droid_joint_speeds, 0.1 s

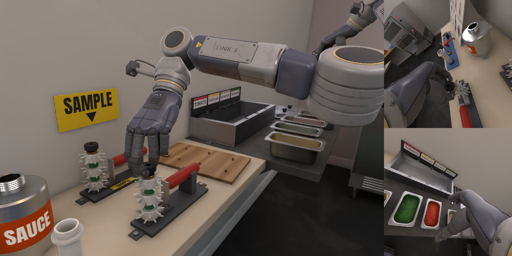R joints -62 88 51 102 -74 -99 -32, 485 -94 1098, 0 0 -100, 100 0 0, 96, tips 15 -12 123, 21 106 124, 4 106 125, -13 107 122, -28 104 102. L joints 64 82 -72 46 34 -101 93, 439 678 929, 0 0 -100, 49 -87 0, 26, tips 15 -26 124, 24 -66 125, 6 -68 125, -10 -40 66, -21 -39 59. Torso joints 521. Base. Camera 60 867 1133, 75 -58 -30, -61 -79 2

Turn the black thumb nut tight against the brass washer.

[0.00, 0.00, 0.00, 0.00, 0.00, 0.00, 0.00, 0.00, 0.000, 0.000, 0.000, 0.000, 0.000, 0.000, 0.000, 0.000, 0.000, 0.000, 0.000, 0.000, 0.000, 0.000, 0.000, 0.23, -0.07, -0.03, 0.41, 0.01, 0.18, -0.36, 0.74, 0.006, -0.041, 0.000, -0.008, 0.021, 0.001, 0.000, -0.020, 0.001, 0.000, 0.000, 0.000, 0.000, 0.000, 0.000, 0.000, 0.000, 0.000, 0.00]
